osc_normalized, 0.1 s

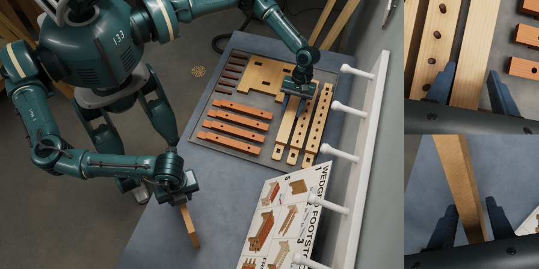R 554 2 987, -1 0 -100, 18 98 0, 39. L 426 510 874, 26 -35 -90, -79 -62 1, 45. Base. Camera 888 -50 1863, -47 20 -86, 50 87 -7

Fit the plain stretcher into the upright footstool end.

[0.001, 0.000, -0.045, -0.001, -0.005, 0.000, 0.29, 0.001, -0.002, -0.005, 0.000, 0.000, 0.000, 0.19, 0.000, 0.000, 0.000]
